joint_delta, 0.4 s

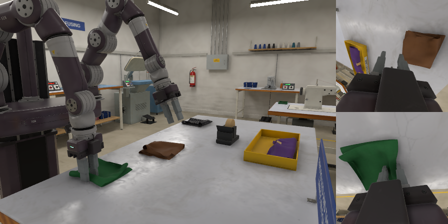R joints -24 19 47 96 12 16 6, 356 -46 875, -1 6 -100, 10 -99 -6, 25. L joints 15 32 -11 135 -98 -6 -6, 459 274 1005, 42 0 -91, -91 -1 -42, 36. Torso joints 744. Base. Camera 931 -455 1195, -56 81 -19, 82 57 0

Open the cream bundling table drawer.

R493509497494501504507482 L500500499500493500507500 B500500500
